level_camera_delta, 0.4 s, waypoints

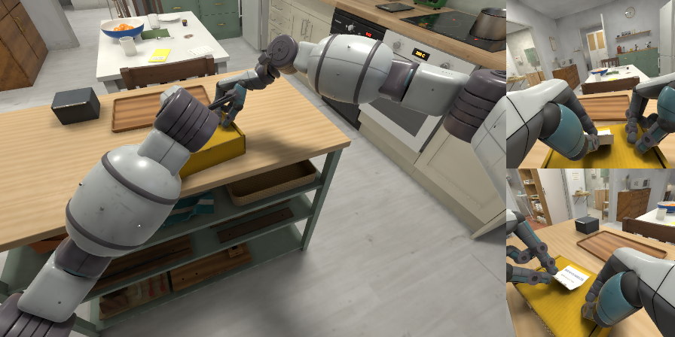R -91 424 604, -33 82 -47, -81 0 58, 0, tips 24 47 153, 24 70 155, 8 55 93. L -160 379 540, 6 85 52, 67 35 -65, 0, tips 22 -46 153, 26 -62 154, 9 -55 79. Base. Camera 516, 0 72 69, 100 0 0

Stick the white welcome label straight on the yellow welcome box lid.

R499505499500500500500t494498500i500501501m500500500 L504509494511500506500t501491498i501508497m500500500 B500500500
